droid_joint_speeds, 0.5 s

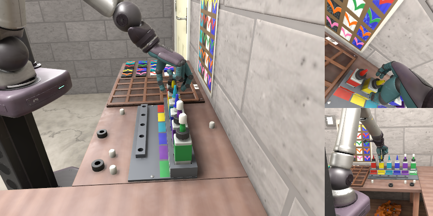R joints -1 26 7 101 4 14 -15, 603 93 107, 5 -4 -100, 95 30 3, 48, tips 17 13 125, 24 76 125, 7 76 125, -10 40 66, -22 39 60. Torso joints 595. Base. Camera 797 -510 370, -32 82 -47, 94 34 -4

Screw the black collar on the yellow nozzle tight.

[-0.01, 0.00, -0.01, 0.00, 0.00, 0.01, 0.00, 0.53, -0.003, 0.003, -0.001, 0.000, 0.000, 0.000, 0.000, 0.000, 0.000, 0.000, 0.000, 0.000, 0.000, 0.000, 0.000, 0.000, 0.000, 0.000, 0.000]
